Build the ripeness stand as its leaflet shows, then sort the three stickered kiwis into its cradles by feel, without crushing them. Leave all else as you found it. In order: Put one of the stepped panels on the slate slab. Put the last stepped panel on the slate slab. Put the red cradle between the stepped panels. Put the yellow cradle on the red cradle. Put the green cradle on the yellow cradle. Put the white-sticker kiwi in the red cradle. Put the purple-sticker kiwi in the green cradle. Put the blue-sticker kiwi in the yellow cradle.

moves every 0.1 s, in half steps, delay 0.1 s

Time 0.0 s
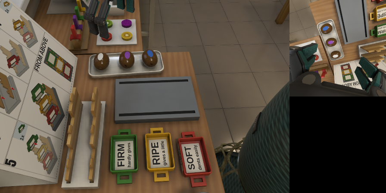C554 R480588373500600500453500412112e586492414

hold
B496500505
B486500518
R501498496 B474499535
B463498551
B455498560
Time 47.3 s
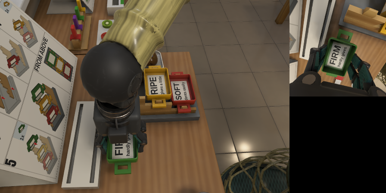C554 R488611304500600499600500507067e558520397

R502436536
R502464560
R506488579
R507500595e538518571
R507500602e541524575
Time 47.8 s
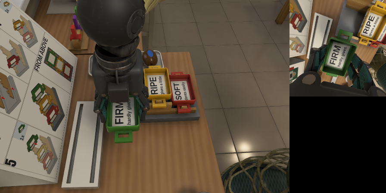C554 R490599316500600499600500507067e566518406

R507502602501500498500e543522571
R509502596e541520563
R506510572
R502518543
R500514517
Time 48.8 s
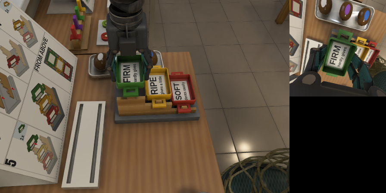C554 R492603344501600499600499507067e577525426

R501502498
R500506500499500502500
R500510503
R500510503499500502500
R499510502
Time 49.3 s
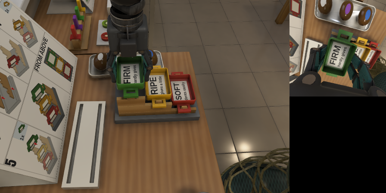C554 R492604345500600498600500507067e577526426

R500510500
R501510498
R501510498
R500512497
R500510497
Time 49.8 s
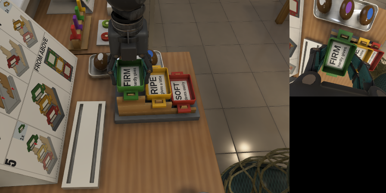C554 R492607345500600498600501507067e577526427

R500504500500500500514
hold
hold
R501500498
R501500498
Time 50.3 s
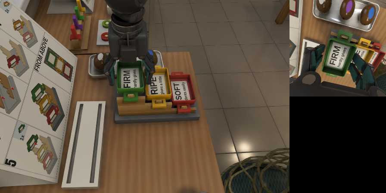C554 R492608345500600498600501507081e576527426

hold
hold
hold
R500478500
R498456503e509494501
R487446515500502500500
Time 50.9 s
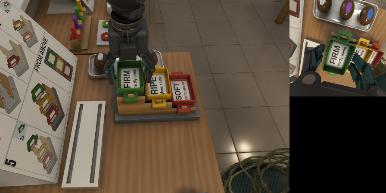C554 R491604345499600498600501507081e578526427

R472452537500504500482
R456470560500504500500
R446490574501506498500
R440508583503508500500e489524512
R440518583503506500500e488530514
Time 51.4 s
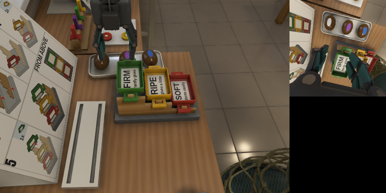C554 R480597361500600499600500502063e578528429

R444532580502506501500e485530511
R445542576502508501500e483530510
R453558564502508501500e480532508
R463570550503506502500e480532508
R478564531e484528506
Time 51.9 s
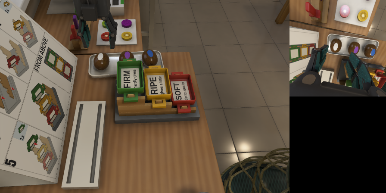C554 R467608379500600499600499496063e574535431

R492550511502502501500e489520505
R497528500
hold
R501502498
hold
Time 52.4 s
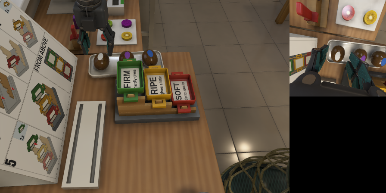C554 R465617382500600500600500495063e572540432

hold
hold
R501512491500498500500
R504524483500494500500
R505538486500494500500
R503544492500496500500
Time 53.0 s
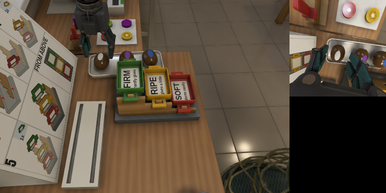C554 R465621380500600500600500498063e570541432

R502538497
R501526498
R500512500
R500504500
hold
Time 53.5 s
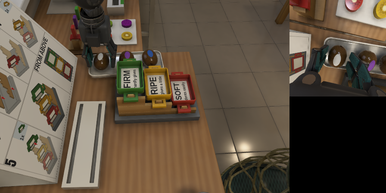C554 R466629380500600500600500499063e569543432

R501500498500500500484
hold
hold
hold
hold
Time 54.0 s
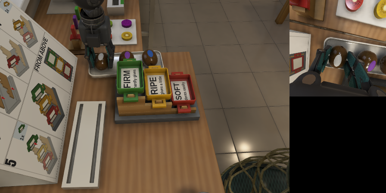C554 R466629380500600500600500499048e569543432

hold
R498500499500500500495
hold
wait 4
R501478498e505498503
R503452500e510488502
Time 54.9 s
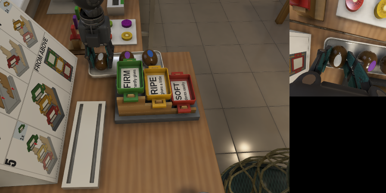C554 R466629380500600500600500499045e569543432

R511424495e520474499
R521410488e526466498
R540410477500498500500e535462502
R558420470500496500500e543464508
R574432464e548468512
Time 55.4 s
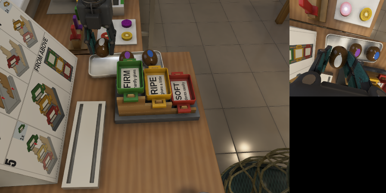C554 R472608376500600500600500500045e578534433

R583444458500498497500e551470514
R589456453500496497500e549474514
R594464453e549478517
R596472453498498499500e549482517
R598480451498496499500e546486515
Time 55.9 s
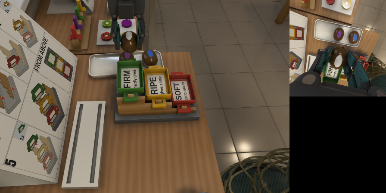C554 R495595365499600500600501502045e592527437

R598490451e542488513
R596500450500498497500e536490511
R591516454500496497500e529496511
R583536458e519502511
R565558467498498499500
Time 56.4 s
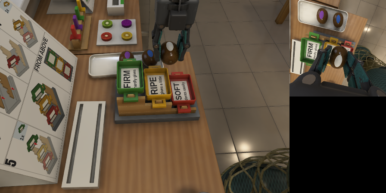C554 R520596352499600500600501505045e601525440

R543570477498498499500
R525566486
R512552494
R504530498
R503512500
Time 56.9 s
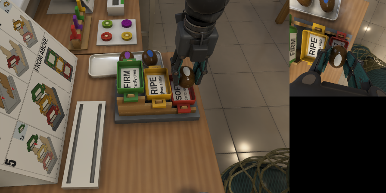C554 R529612347500600499600500506045e599528441

R501502498
hold
hold
hold
R501504498
R500508497
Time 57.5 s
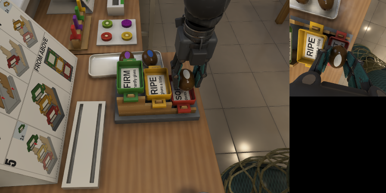C554 R529612347500600499600500506045e599528441

R501510496
R501510496e493506500
R501510498502500501500e492506501
R500510500
R501510498
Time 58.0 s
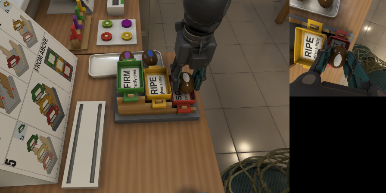C554 R529615347499600500600501506045e597529441

R501510498
R500510500
R500510500
R501506498
R501502498500500500507
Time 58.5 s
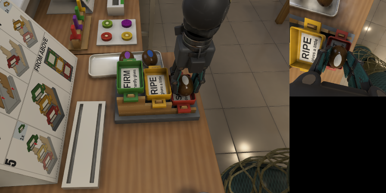C554 R529618347500600500600500506045e596529441

hold
hold
hold
hold
hold
R500478500
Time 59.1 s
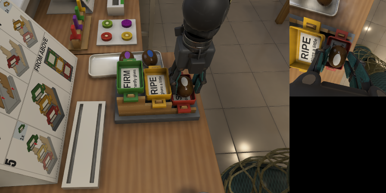C554 R529618347500600499600500506052e596529441

R497452500
R490432508e520488499
R476428517500500500510e519492501
R452438537e509502504
R433456554501500498500
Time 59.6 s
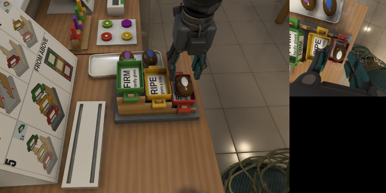C554 R525604350499600499600501506057e600527441

R421476564
R416486568
R415494570e479518502
R414504567e473522501
R418520565e468522500
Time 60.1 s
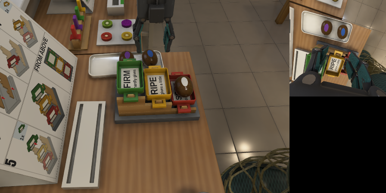C554 R504598367501600499600500506062e597530442

R423534561e467522499
R436556550e468526500
R450576541e469532503
R471572524e478528504
R489556509e488518504
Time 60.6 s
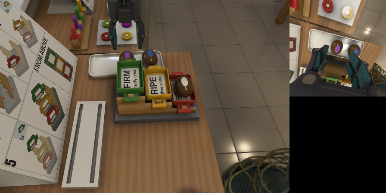C554 R486613382501600499600499506062e588538443

R497532500e493510503
R498512499e496506502
R500504500
hold
hold
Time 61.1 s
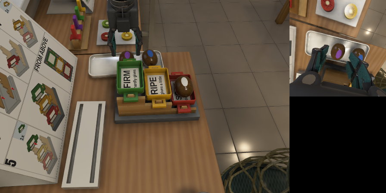C554 R486618382500600500600500506062e587540443

hold
R501512498500506500497
R501528498500510500500
R501542498500510500500
R501546498500508500500
R503536500
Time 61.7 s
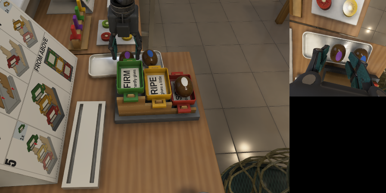C554 R486624382500600500600500500059e585541443

R501524498502502501500
R501512498e496508502
R501506498500500500500
R500502500
hold
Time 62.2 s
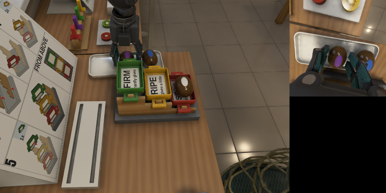C554 R487630382500600500600500499059e585543444

R500498497500500500489
hold
hold
hold
R500500500500500500497
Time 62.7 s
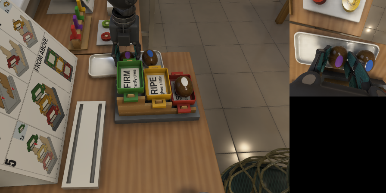C554 R486629382500600500600500499049e585543443

hold
R500500500500500500496
R501500498500500500509
hold
hold
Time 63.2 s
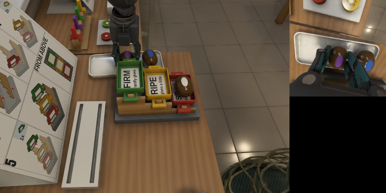C554 R487629382500600500600500499049e585543444

hold
hold
R500500500500500500504
hold
hold
hold
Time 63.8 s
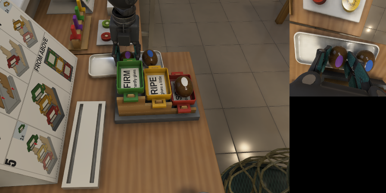C554 R487629382500600500600500499048e585543444

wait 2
R500480500
R500458497
R501430496
R502412490500498500500e514472490
R502404480500496500500e509470487
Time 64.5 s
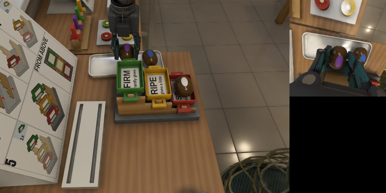C554 R487619381500600500600500499048e587539443

R504410466501496498500e504466481
R507420449500496500500e497462473
R511434432500496500500e490464469
R512454416500496500500e482466463
R514476407500496500500e474470460
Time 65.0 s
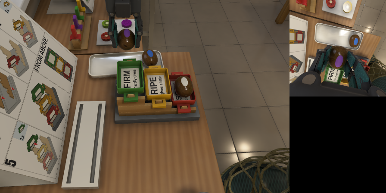C554 R488597368499600500600501502048e587530437

R513488404500494500500e471474458
R514494410e471476458
R510504429e476484468
R507510451
R504510476498498499500
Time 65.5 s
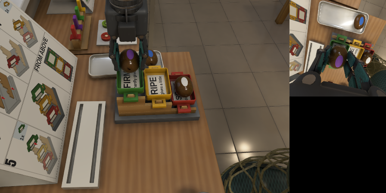C554 R492596346500600500600500506048e580523426

R501504491
hold
hold
R501500498
R500504500498500499500
R498508499497498498500
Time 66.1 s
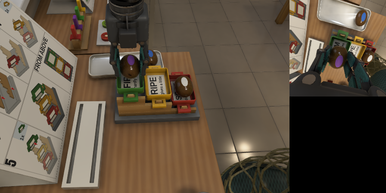C554 R492597344500600500600500506048e579523425

R498510499
R498510499
R500510500
R500510500
R500510500
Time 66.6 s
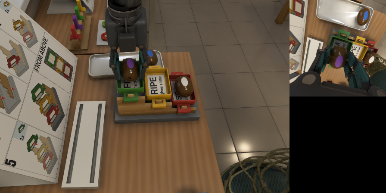C554 R491600344501600498600499507048e578524425

R501510498
hold
R501504498500500500510
hold
hold
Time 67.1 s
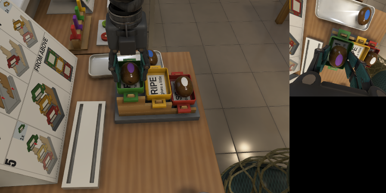C554 R492602344501600498600499507058e577525425

hold
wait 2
R500476500
R502454501e510492500
R504444508
R507454525500498500506
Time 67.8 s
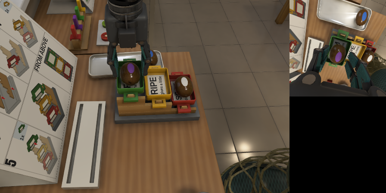C554 R492594345501600498600499507058e579523426

R518478554500494500500
R527502580502492501500e549526556
R531520595502490501500e554538567
R533534596503488500500e556542566
R534544592503488500500e554548562
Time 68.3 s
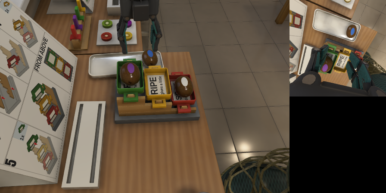C554 R499596365500600499599500515064e592530440

R533554586503488500500e549552559
R525568576503488500500
R519578560502490501500
R513570534500492500500
R507552515
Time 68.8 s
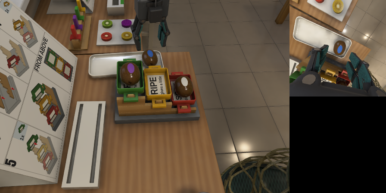C554 R505612383500600499597501524064e602541451

R502530504
hold
R501500498
hold
hold
hold
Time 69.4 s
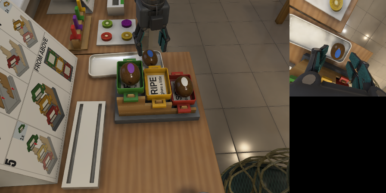C554 R506618384500600500597500525064e602544453

R501514498e496510502
R501530498502502501500e493512503
R501542498e491514503
R500542497500502500500e491514503
R501536498
